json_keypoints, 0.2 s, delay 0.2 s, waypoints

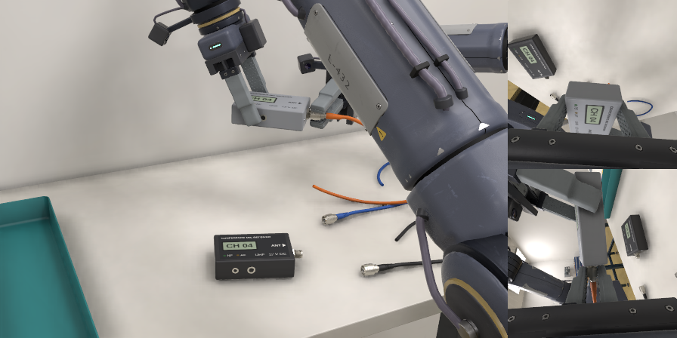R 531 103 965, -59 79 -19, 16 -12 -98, 14. L 581 175 967, -25 -33 -91, 79 -61 1, 65. Camera -168 535 1263, 82 -39 -43, -42 -91 2
{"right": {"points": [601.3, 8.1, 987.2, 528.0, 104.5, 981.4, 533.4, 100.6, 947.9]}, "left": {"points": [610.6, 215.0, 1076.2, 614.0, 149.3, 967.2, 547.2, 201.3, 966.7]}}

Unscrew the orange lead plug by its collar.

{"right": {"points": [567.8, 33.9, 1056.4, 522.7, 108.2, 973.1, 535.2, 98.6, 960.2]}, "left": {"points": [610.8, 215.8, 1076.3, 609.8, 153.0, 967.5, 550.8, 198.8, 967.2]}}
